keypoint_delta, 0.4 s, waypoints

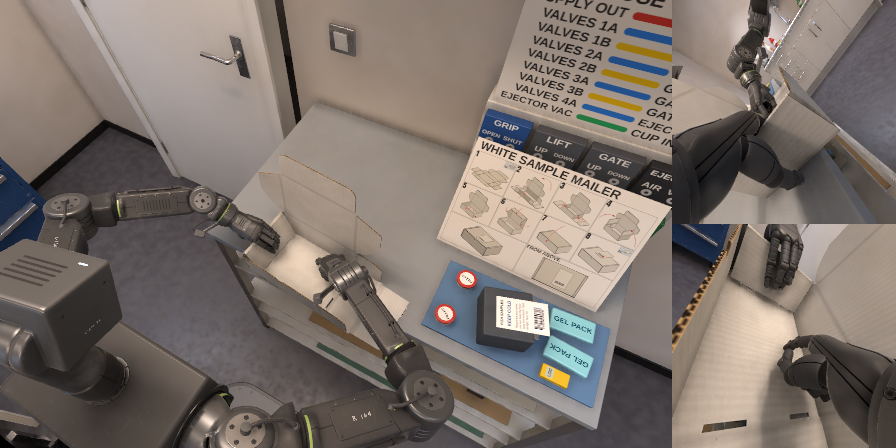R -65 1012 488, -2 100 3, -40 -3 92, 0, tips 27 66 79, 25 95 101, 4 33 53, -8 32 49, -19 31 46. L -248 988 581, 33 94 4, -81 26 52, 51, tips 13 -14 106, 17 -77 108, 3 -79 106, -10 -77 102, -23 -78 91. Base. Camera 1838, -4 84 55, 100 5 0

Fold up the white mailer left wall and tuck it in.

R499506502504500493504502493t500500500i497486505m500500500r500500500l500500500 L497502502527491484477507516t501482495i500516497m500513499r500505500l500501501 B500500500
